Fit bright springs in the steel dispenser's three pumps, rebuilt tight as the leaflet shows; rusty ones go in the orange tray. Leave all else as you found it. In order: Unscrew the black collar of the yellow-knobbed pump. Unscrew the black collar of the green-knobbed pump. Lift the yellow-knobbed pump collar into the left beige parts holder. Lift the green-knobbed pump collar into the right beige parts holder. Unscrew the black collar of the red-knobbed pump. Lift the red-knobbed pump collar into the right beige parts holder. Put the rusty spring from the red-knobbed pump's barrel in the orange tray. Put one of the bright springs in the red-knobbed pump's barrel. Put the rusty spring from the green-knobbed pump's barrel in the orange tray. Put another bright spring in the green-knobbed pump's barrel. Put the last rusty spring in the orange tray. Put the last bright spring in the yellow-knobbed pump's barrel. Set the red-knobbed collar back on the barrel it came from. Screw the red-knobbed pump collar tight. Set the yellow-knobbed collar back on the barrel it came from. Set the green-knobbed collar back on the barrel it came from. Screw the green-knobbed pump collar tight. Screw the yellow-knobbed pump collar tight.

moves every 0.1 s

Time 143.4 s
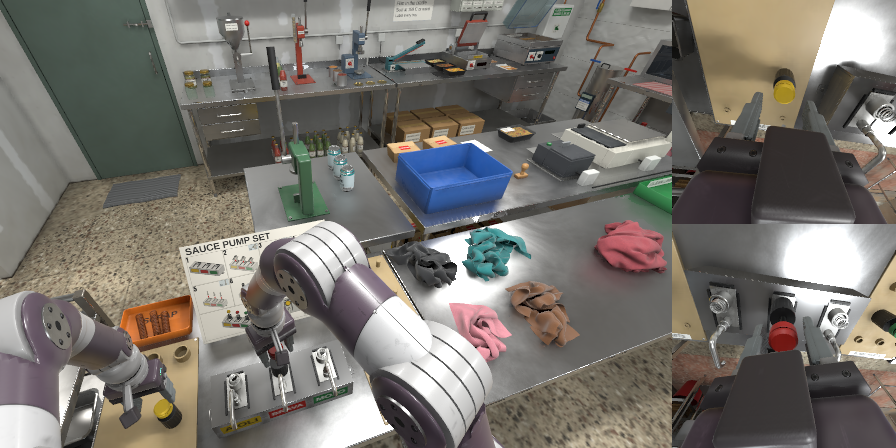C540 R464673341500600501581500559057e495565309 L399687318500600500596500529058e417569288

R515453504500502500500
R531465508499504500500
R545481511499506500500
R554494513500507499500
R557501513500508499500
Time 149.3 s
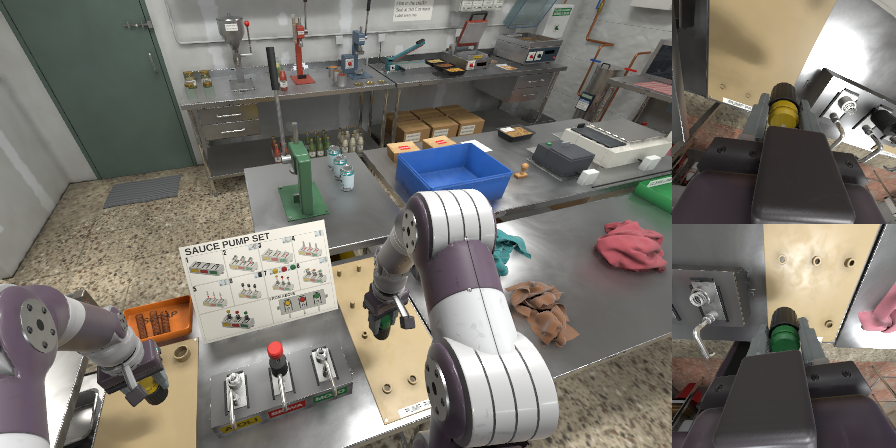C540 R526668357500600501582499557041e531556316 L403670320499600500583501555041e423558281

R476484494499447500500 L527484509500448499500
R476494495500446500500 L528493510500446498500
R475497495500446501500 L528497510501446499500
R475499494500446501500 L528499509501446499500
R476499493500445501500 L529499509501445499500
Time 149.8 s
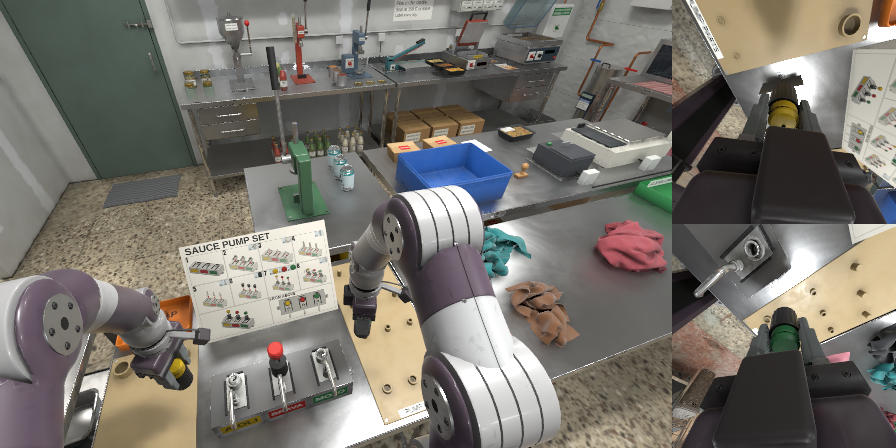C540 R513664354500600500499500600040e524553312 L417666325499600500503500600041e431555281

R476499493500445500500 L529499509500445499500
R476499494500446500500 L528500509500446499500
R476499494500446501500 L528500510501446499500
R475499494499446501500 L528500510501446499500
R475499494499446501500 L527504509500449499500
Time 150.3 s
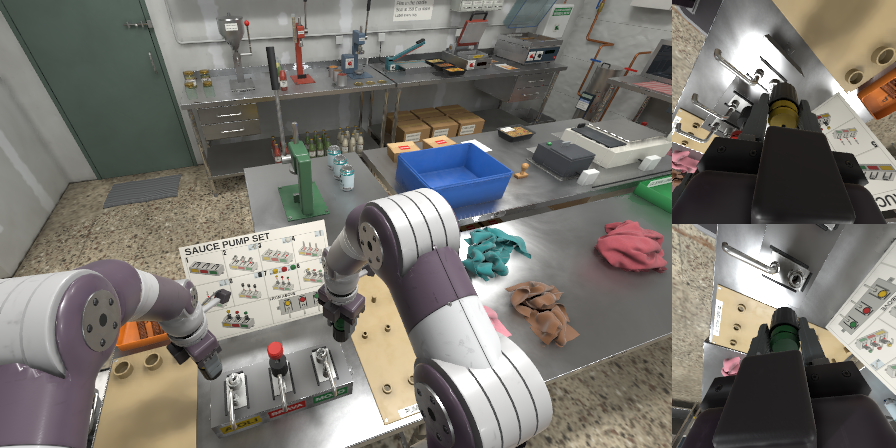C540 R500665351500600500415500553040e517554311 L431666330500600500418500557041e438556285

R476500494500446501500 L524509507500454500500
R477504494500448501500 L515516504500471500500
R479509494500454501500 L506520501501489500500
R487516496500471501500 L501514499
R495520498500488501500 L500505499
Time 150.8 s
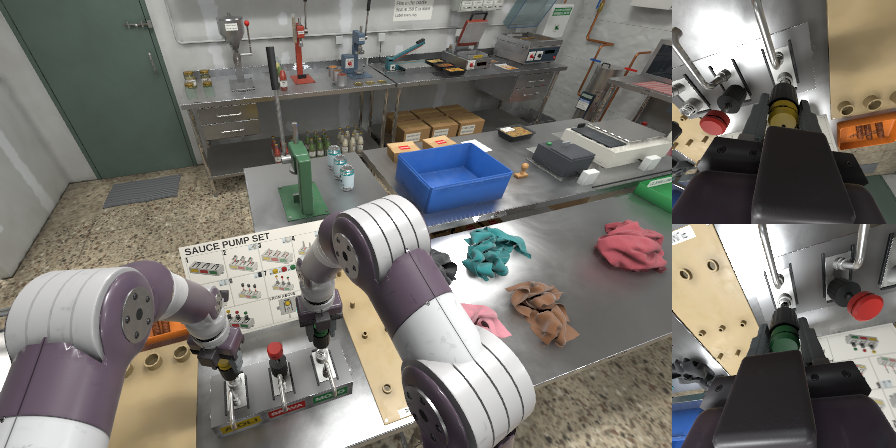C540 R489669349500600500404500474040e511557312 L438674332500600500401499516041e441561290

R500514499 L500500499500500500500
hold
R501499499
hold
hold
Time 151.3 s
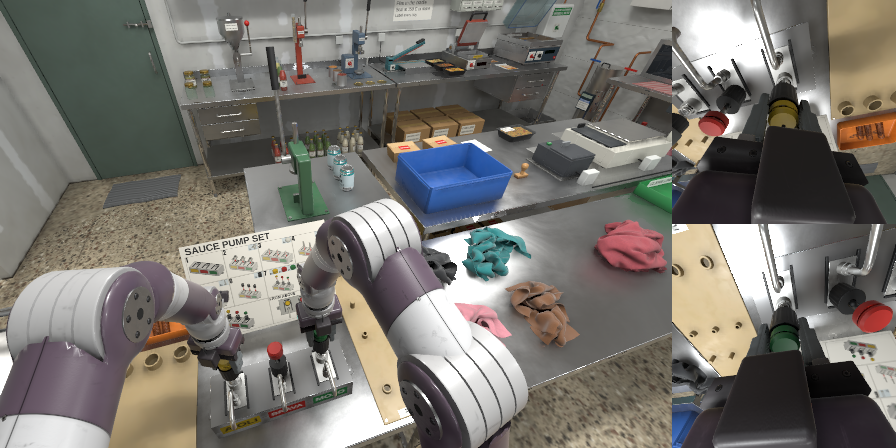C540 R489673349500600500404500472041e510560314 L438674332500600500401500516041e441561290

R501506499 L500506499
R501513498 L500513499
R501516498 L501516499
R501515498 L501515500
R501512499 L500511499
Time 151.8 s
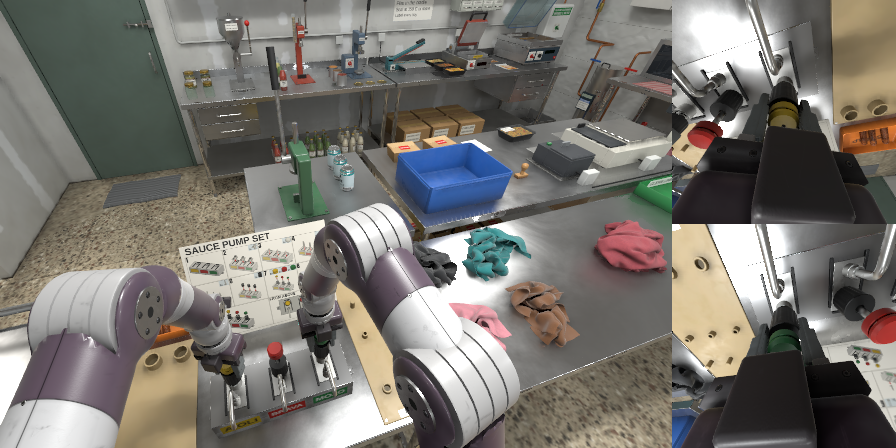C540 R489679348500600500404500472041e508564316 L438681332500600500401500516041e441565293

R500508499501500500500 L500507498
R500505499 L500505499
R501504498 L501505499
R501503499
L501501500
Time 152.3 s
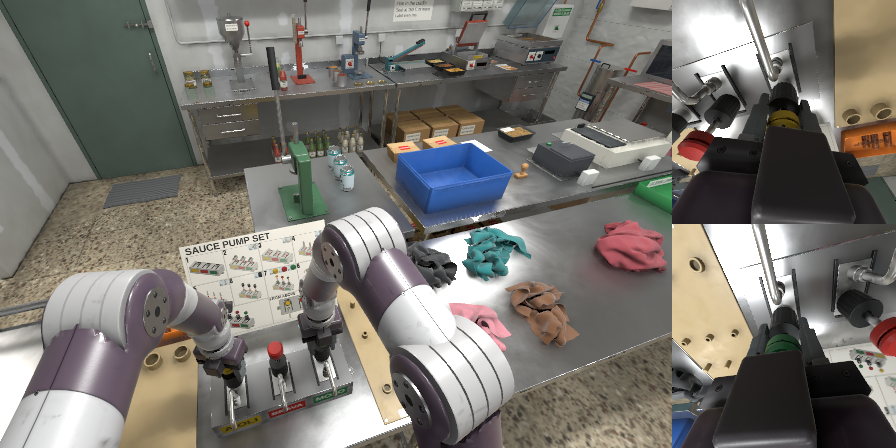C540 R490682349500600500404500472041e507566318 L438684332499600500401499516041e441567295

L501499500500499499500
hold
L501499500
R500500500500500500490 L501500500501500500490
R500503499 L501503500
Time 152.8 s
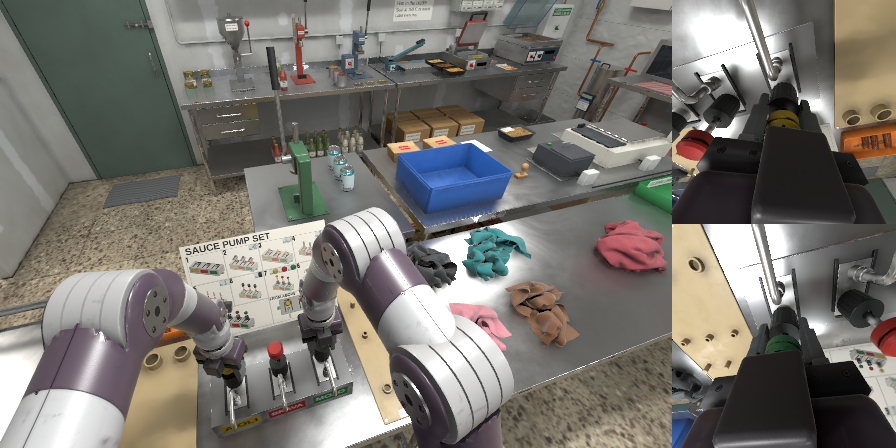C540 R489682349500600500404500472040e507566318 L438684332500600500401500516041e441567296

R501507499500504500500 L501507500501504500500
R501505500501525500500 L501506500500524500500
R501502500501547500500e500502502 L501502500500547500500e500504499
R501501500500558500500 L501500500500559500500
R501501500500560500500 L501500500500561500500
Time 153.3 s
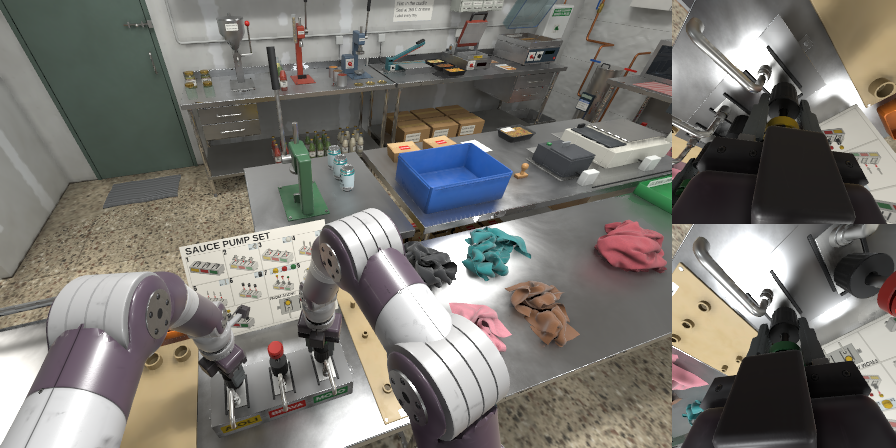C540 R490684349500600501404500527040e507567319 L438686332500600500424500566041e441569296

R501501500500561500500 L501500500500561500500
R501501500500561499500 L501500500501560500500
R502501500500561500500 L501500500501560500500
R502500500501560500500 L501500500501560501500
R502500499501560500500 L501500501501561501500
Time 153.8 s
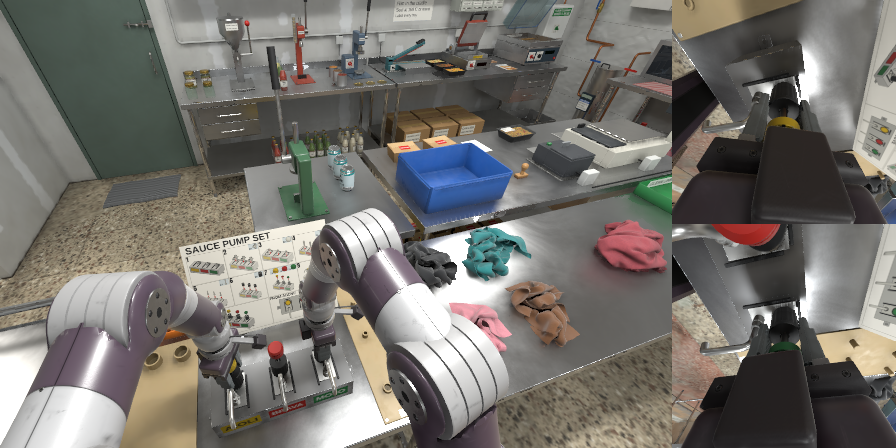C540 R489684349500600500480500598040e507567319 L438686332500600499524501597041e441569296

R502501499501561500500 L502500501501561501500
R502501499501561500500 L502500501501561500500
R502501499501561500500 L502500501501560500500
R502501499500561500500 L502500500501560500500
R502501499500560500500 L502500501501561500500
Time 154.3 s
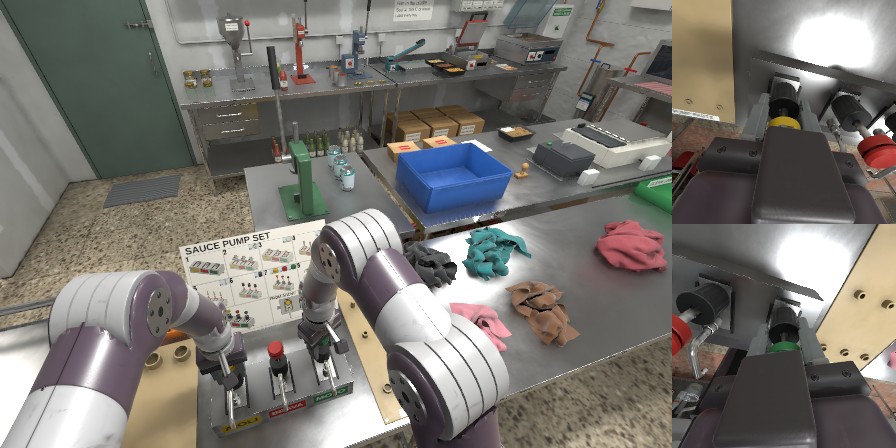C540 R489684349500600500579500562040e507567319 L438686332500600499597501523041e441569296

R502501499501560499500 L502500501501561500500
R502500499501561499500 L502500501501560499500
R502500499501561500500 L502500501501560499500
R502500499500560500500 L502500500501561500500
R502500499500560500500 L502500500501561500500
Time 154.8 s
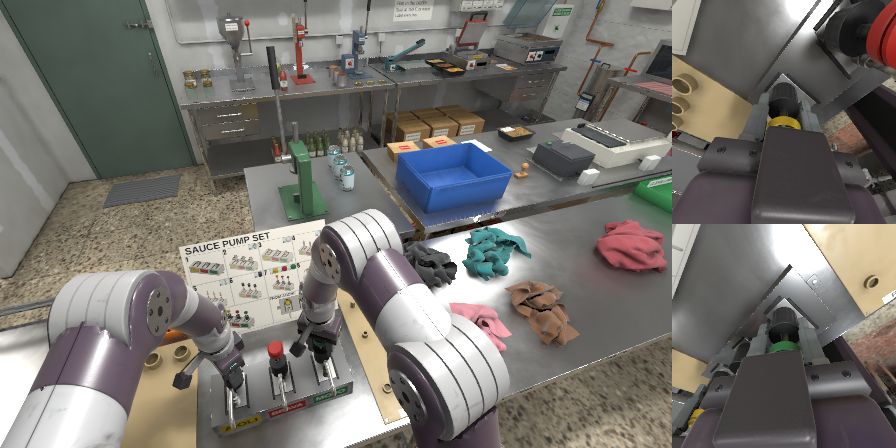C540 R489684349500600501591500458040e507567319 L438686332500600500564500423041e440569296

R501500499500561500500 L502500500501561500500
R501500499500561499500 L502500500501560500500
R501500499500561499500 L502500500500560500500
R501500499500560500500 L502500500501561500500
R501500499500560500500 L502500500501561500500
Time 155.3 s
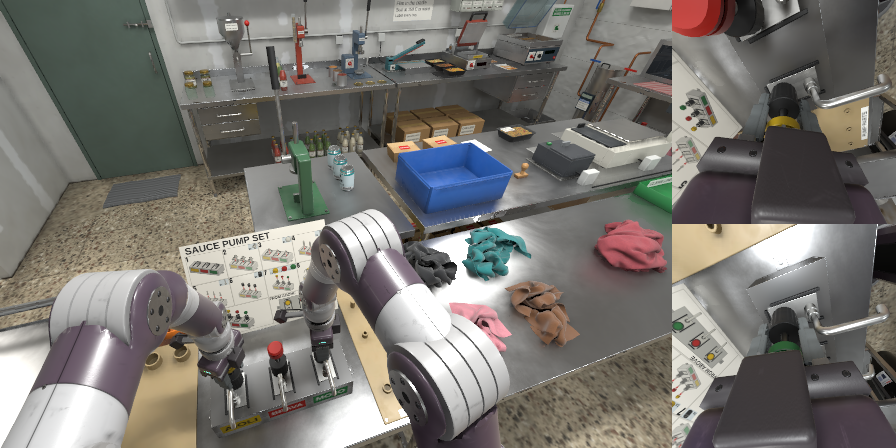C540 R490684349500600500504500400040e507567319 L438686332500600499461499408041e441569297

R500500499500561500500 L502500500501560500500
R500500499500557500510 L502500500501556500510
R500500500500536500507 L502500500501536499506
R501500500500514500500 L502500500501514499500
hold
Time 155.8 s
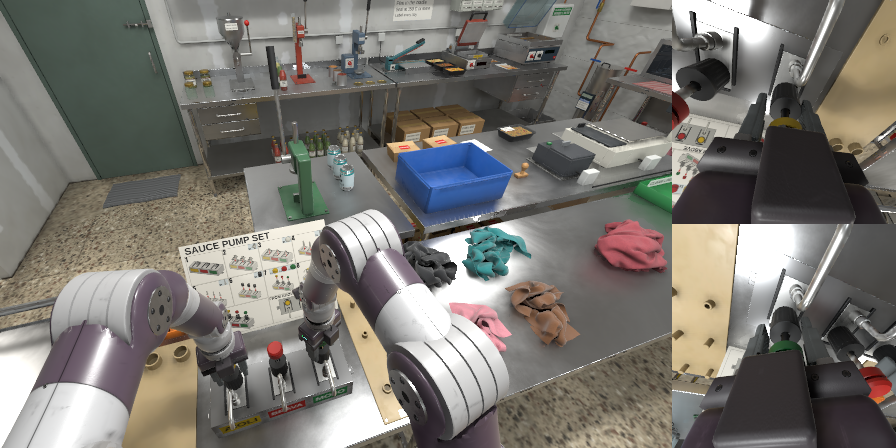C540 R489685349500600500433500425047e507568319 L438687332500600500408500461047e440569297

R500499498500495500500e500500501 L500499499501496500500e500502496
R500497498500475500500 L500497499501476500500
R500496499500453500500 L500495499500453500500
R500495500500442500500 L500495499500441500500
R501495499500440500500 L500496499500440500500
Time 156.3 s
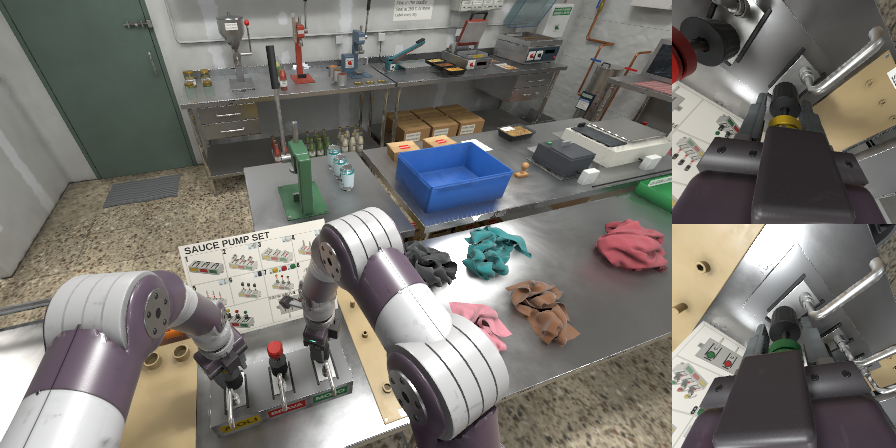C540 R489683349500600500483500401047e507566318 L438685332500600500443500418047e440568295

R501496499500439500500 L501497499500440499500
R500498499500439500500 L501498499500439499500
R500499499499439500500 L500499499500439500500
R500499499499440500500 L500499499499440500500
R501499500499440500500 L500499499500440500500
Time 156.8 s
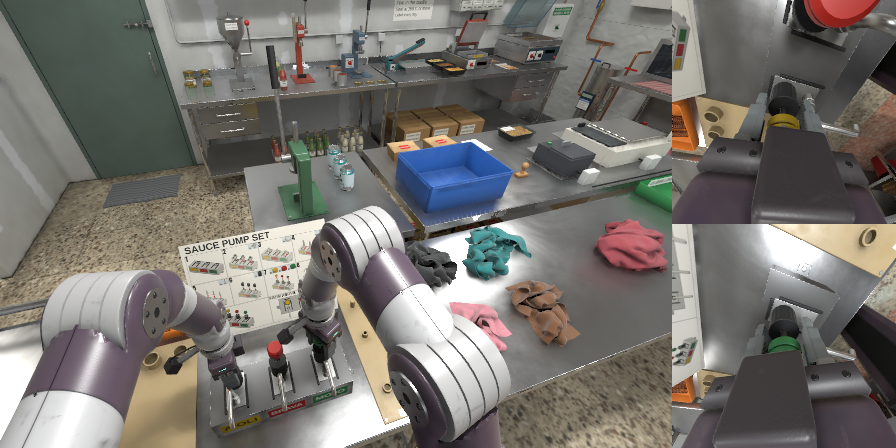C540 R489682348500600500580500441047e507566318 L438684332500600500547500412047e440567295

R501499499500440500500 L500499499500440500500
R500499499500439501500 L501499499500439499500
R500499499499439500500 L501499499500439499500
R500499499499440500500 L500499499500440500500
R500499499500440500500 L500499499500440500500
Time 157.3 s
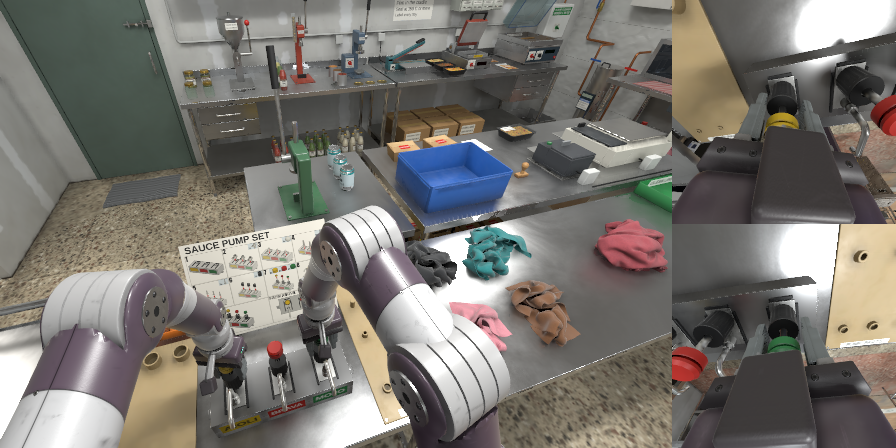C540 R489682348500600500589500545047e507565318 L438684332500600500600500502047e440567295

R501499499500440500500 L500499499500439500500
R501499499500439500500 L501499499500439499500
R500499499500439500500 L501499499500440499500
R500499499500440500500 L500499499500440500500
R500499499499440500500 L500499499500440500500
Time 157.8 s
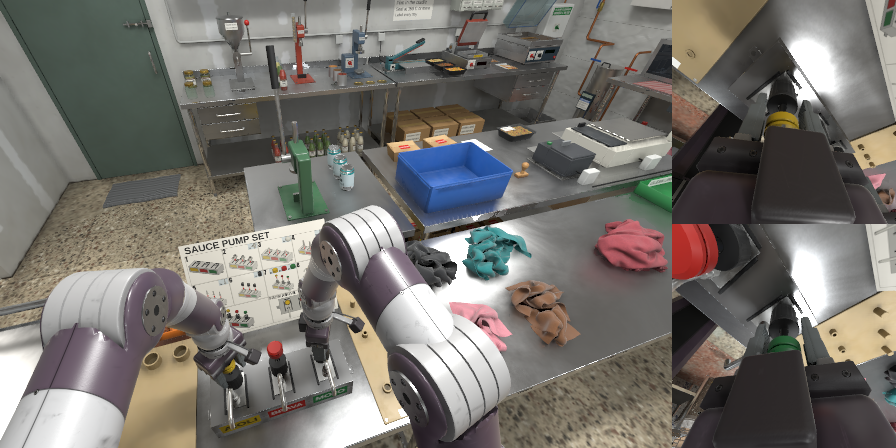C540 R489682348500600501501499600047e507565318 L438684332500600500544500590047e440567295

R501499499499440500500 L501499499500440500500
R501499500500439500500 L500499499500439500500
R500499499500439501500 L500499499500439500500
R500501499500440501500 L500500499501439500500
R500502499500440500500 L501502499501440500500
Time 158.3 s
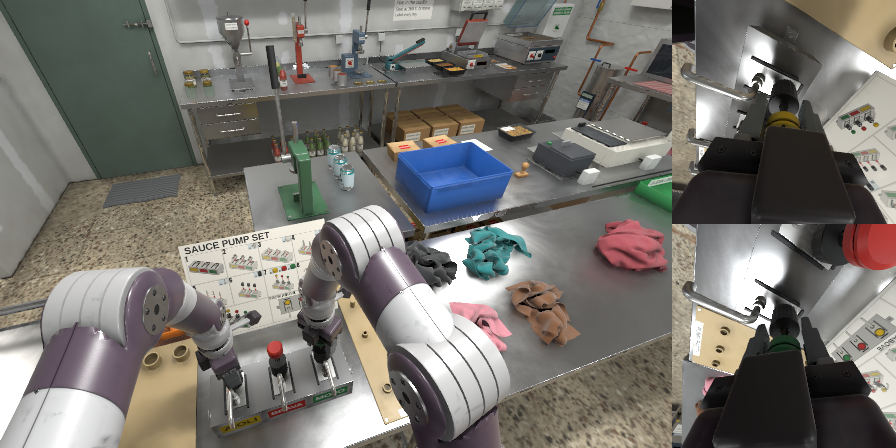C540 R489682348500600500411500546047e507565318 L438684332500600500439500579047e440567295

R501503499500440500500 L501503499500440500500
R501503499500444500486 L500503500500444500486
R501502499500464500500 L500501500500464500500
R501501499500486500500 L500500499500486500500
L501500499
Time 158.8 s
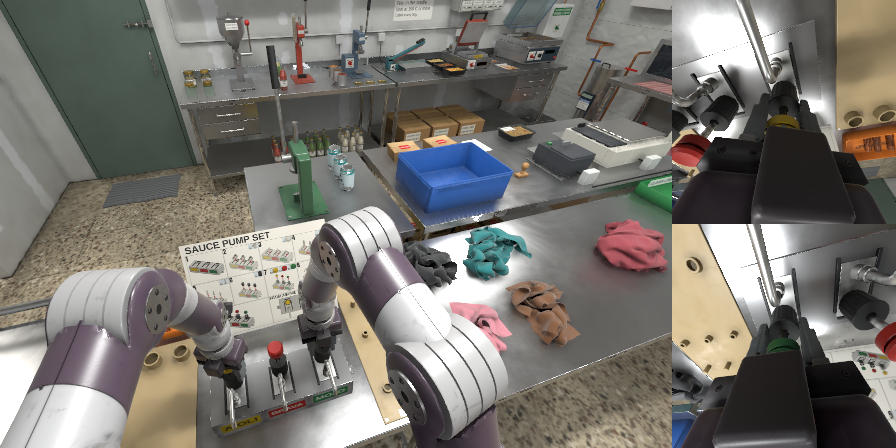C540 R490683349501600501404501472041e507566319 L438685332500600500401500516040e440568296

R501501499
R501501499500500500490
L501500499500500500490
hold
hold
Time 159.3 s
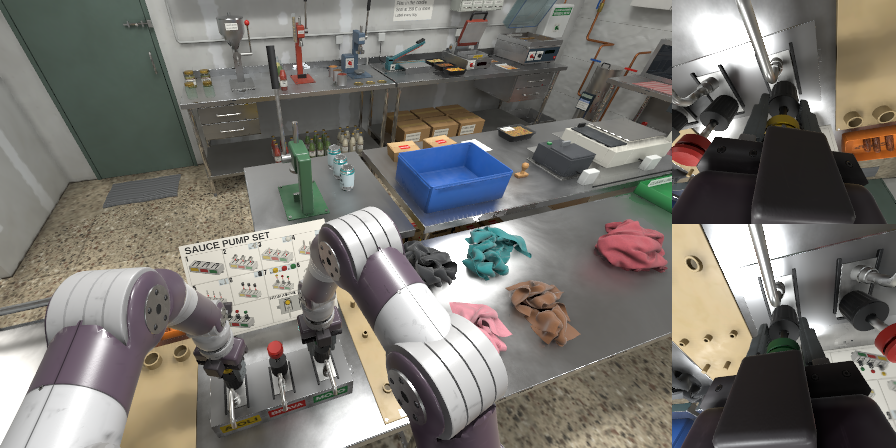C540 R489683349501600501404501471041e507566319 L438685332500600500401500515040e440568297

R501501499500525501500 L501500499500525501500
R501501499500550501500 L501500499500549501500
R501501499500561500500 L501500499500560500500
R501501499500562500500 L500500499501561500500
R500501499501562500500 L500500499501561500500
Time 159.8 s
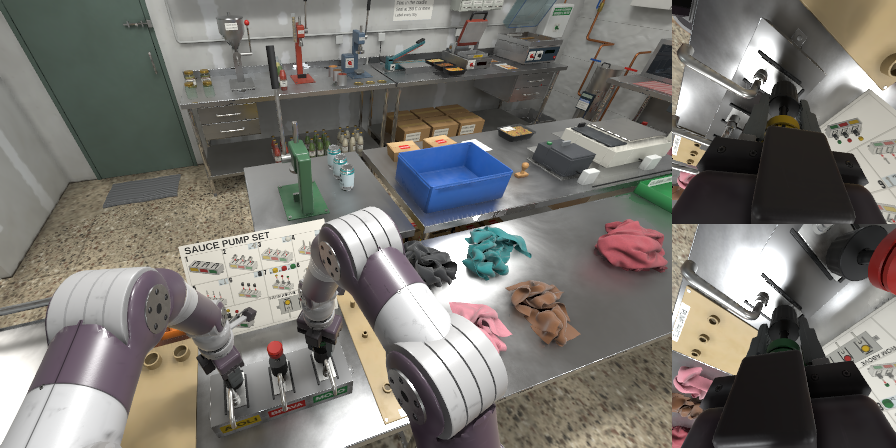C540 R489683349501600500407501536041e507566319 L438685332500600499432501573040e440568297

R500501499501562500500 L500500500501561501500
R500501499501562500500 L500500500501561501500
R500501499501562501500 L500500500501560501500
R500501499501562501500 L500500501502560501500
R500501499501562500500 L500500501502560500500
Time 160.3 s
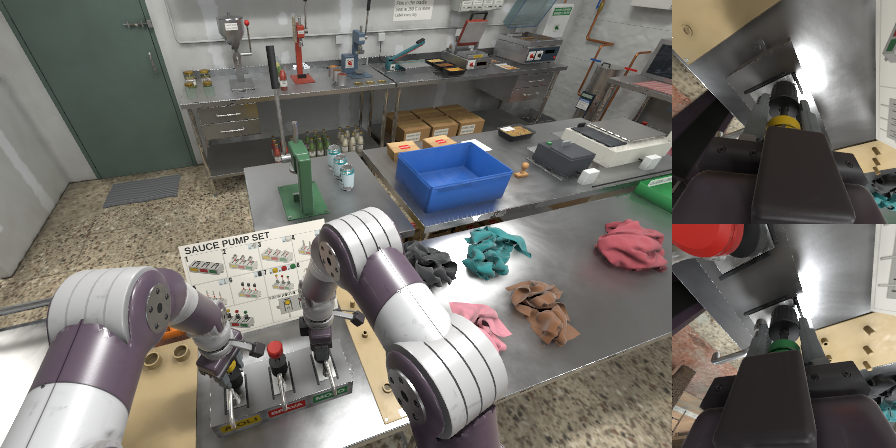C540 R489683349500600499501501600041e506567319 L438685332500600499545501589040e440568297

R500501500501562500500 L500500501502561500500
R501501500502562500500 L501500501502561500500
R501501500502562500500 L501500501502561500500
R501501500501561499500 L501500502501560500500
R501501500501562499500 L502500502501560500500
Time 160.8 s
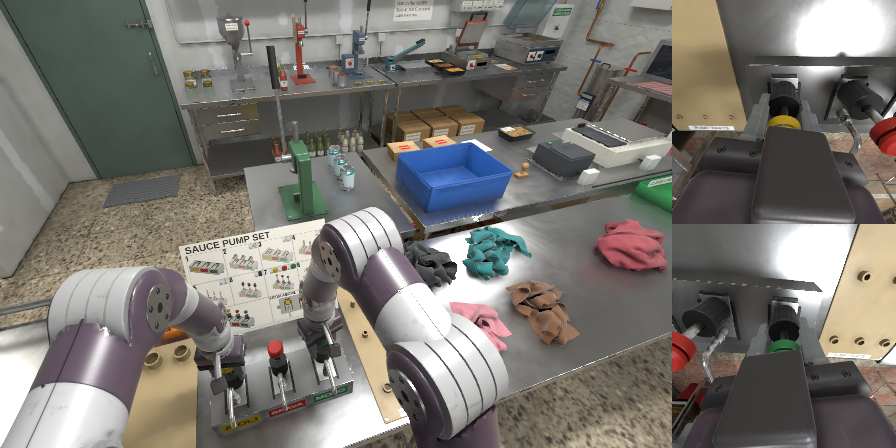C540 R489684349500600500590500545041e507567319 L438686332499600499600501501040e441568297

R501501500501562499500 L502500502501561499500
R501501500501562500500 L502500501501561499500
R502501500500562500500 L502500501501560499500
R502501500500562500500 L503500501501560499500
R502501500500562499500 L503500501500561499500
